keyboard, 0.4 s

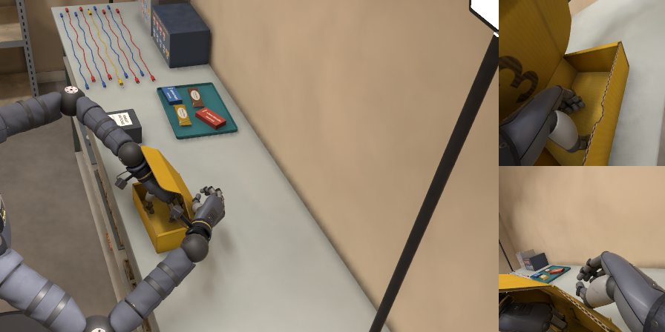R -31 1103 1177, -37 41 84, 74 -41 53, 7, tips 17 46 118, 20 64 123, 4 71 124, -12 72 122, -27 74 109. L -144 1243 1230, 0 100 0, -95 0 30, 54, tips 11 -12 124, 21 -80 125, 4 -82 125, -12 -83 122, -28 -85 109. Base. Camera 1260, 7 64 77, 99 -10 0

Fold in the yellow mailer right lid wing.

R> a1 f1 w8 x7 thumb 0 3 1 index 0 -4 0 middle 0 -6 0 ring 0 -6 0 little -1 -6 0
